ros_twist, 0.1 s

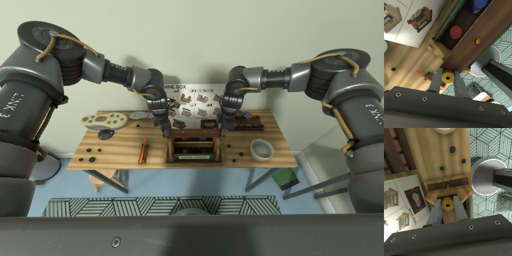R 528 -162 989, -1 0 -100, -100 -5 1, 27. L 527 130 986, 0 1 -100, -90 -43 0, 26. Base. Camera 124 -1 1556, 60 -1 -80, -1 -100 0

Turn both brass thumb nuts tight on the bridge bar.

right_twist: {linear: {x: 0.000, y: -0.001, z: 0.000}, angular: {x: 0.04, y: -0.03, z: -2.22}}
right_gripper: {position: 0.000}
left_twist: {linear: {x: 0.000, y: 0.000, z: 0.000}, angular: {x: 0.00, y: -0.01, z: -2.28}}
left_gripper: {position: 0.000}
cmd_vel: {linear: {x: 0.000, y: 0.000}, angular: {z: 0.00}}
